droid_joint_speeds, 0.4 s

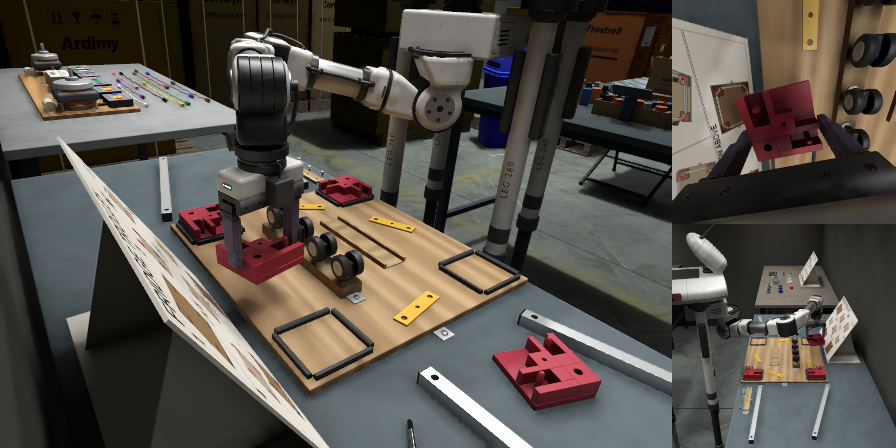R joints 49 102 -86 101 -78 91 -35, 747 19 96, 0 -1 -100, -100 5 0, 89. Torso joints 559. Base. Camera 1131 445 420, -71 -55 -45, -63 78 5

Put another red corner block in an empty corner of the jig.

[-0.45, -0.06, -0.14, -0.10, -0.08, -0.11, 0.77, 0.28, -0.001, 0.000, 0.000, 0.000]
